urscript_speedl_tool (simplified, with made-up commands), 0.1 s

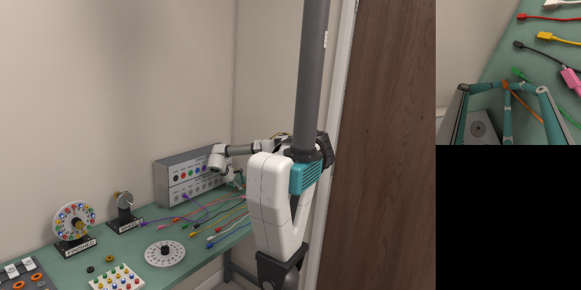R 145 702 1486, 50 67 55, -45 74 -50, 13, tips 0 -22 200, 7 2 200, -8 2 200. Base. Camera 716, 1 29 96, 100 -2 0

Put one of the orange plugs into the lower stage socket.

speedl(in_tool([0.003, -0.040, -0.114, -0.01, -0.31, -0.31]), a=5)
rq_move(241)
set_thumb([0.000, 0.000, 0.000])
set_index([-0.029, 0.000, -0.011])
set_middle([0.019, 0.001, -0.012])
set_base([0.000, 0.000, 0.00])
